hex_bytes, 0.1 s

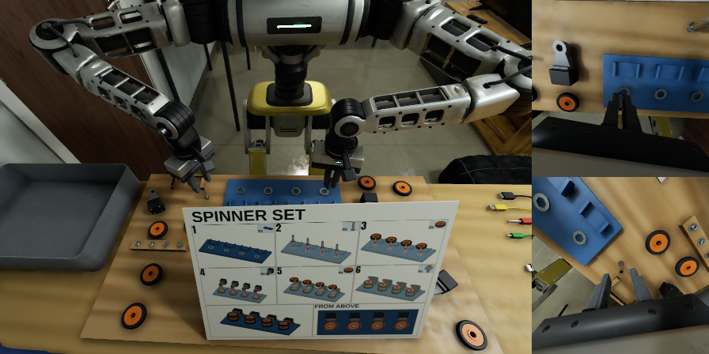R -196 510 391, 0 100 -1, -54 0 -84, 34. L 149 519 388, 0 100 -1, -98 0 21, 8. Base. Camera 593, -3 78 62, 100 4 0

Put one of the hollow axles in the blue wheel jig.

800800800800800800B117F880D8037FB803808FF5800800800
